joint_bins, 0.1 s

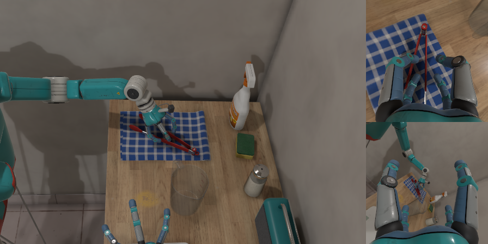R joints 52 31 1 82 -61 92 -145, 483 -156 372, -18 98 -8, 97 19 14, 126, tips 0 -73 123, 72 0 123, 0 72 123, -72 0 123. L joints 33 39 -11 83 -125 72 -56, 602 338 58, 52 -32 -79, 19 -86 48, 48, tips 0 32 123, 30 0 123, 0 -30 123, -30 0 124. Torso joints 533. Camera 450 -618 1301, 14 63 -77, 99 -8 11

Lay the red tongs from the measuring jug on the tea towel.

128 128 128 128 128 128 128 255 128 128 128 128 128 128 128 128 128 128 128 128 127 133 131 141 131 136 136 129 128 128 128 128 128 128 128 128 128 128 128 128 128
